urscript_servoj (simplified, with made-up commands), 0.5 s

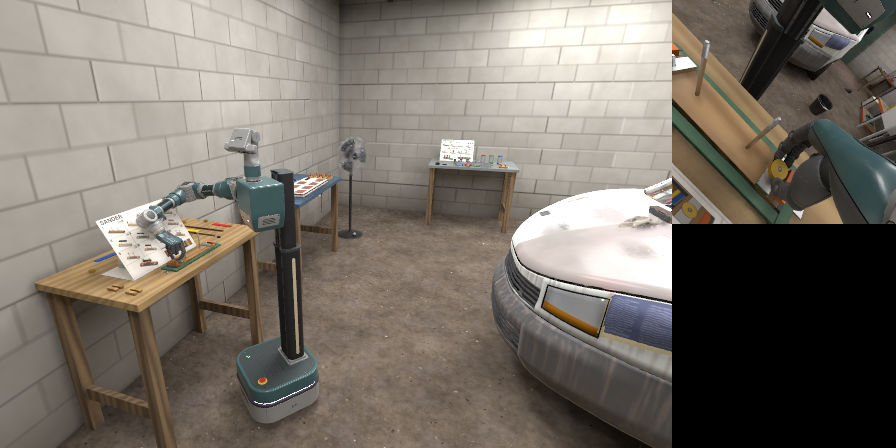R joints 78 56 -91 102 118 -87 -100, 404 -171 46, -1 1 -100, -80 60 1, 20, tips 13 29 124, 24 64 125, 6 63 125, -10 40 61, -21 40 56. Torso joints 696. Base. Camera 595 1578 768, -50 -80 -33, -85 53 0
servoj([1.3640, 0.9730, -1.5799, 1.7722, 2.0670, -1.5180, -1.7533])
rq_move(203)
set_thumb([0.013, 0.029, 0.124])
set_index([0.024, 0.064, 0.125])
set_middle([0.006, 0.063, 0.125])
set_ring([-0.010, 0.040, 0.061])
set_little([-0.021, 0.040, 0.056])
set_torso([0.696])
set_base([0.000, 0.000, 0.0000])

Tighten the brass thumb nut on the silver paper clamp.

servoj([1.3011, 1.2953, -1.5717, 2.0692, 1.8564, -0.8877, -0.8257])
rq_move(243)
set_thumb([0.017, 0.048, 0.118])
set_index([0.022, 0.053, 0.122])
set_middle([0.006, 0.055, 0.122])
set_ring([-0.010, 0.041, 0.057])
set_little([-0.021, 0.041, 0.052])
